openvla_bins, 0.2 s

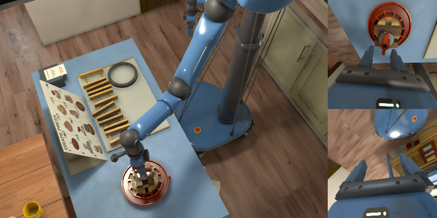R 157 -481 1984, 2 51 86, -7 86 -51, 94. L -90 246 1418, 17 60 78, -6 -79 61, 48. Base. Camera 2355, -2 -51 -86

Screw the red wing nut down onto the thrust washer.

128 128 128 128 128 128 255 127 136 142 144 106 130 130 128 128 128
